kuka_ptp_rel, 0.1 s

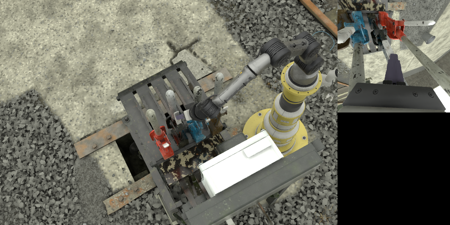R joints 40 21 27 70 -40 48 124, 368 -452 993, -5 -58 -81, 66 -63 41, 0. Camera 868 -157 2374, -34 -23 -91, -30 95 -12

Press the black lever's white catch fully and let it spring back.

PTP_REL {A1 -1.08, A2 -0.14, A3 0.60, A4 0.23, A5 -0.23, A6 -0.67, A7 1.59}
GRIP(0.5)
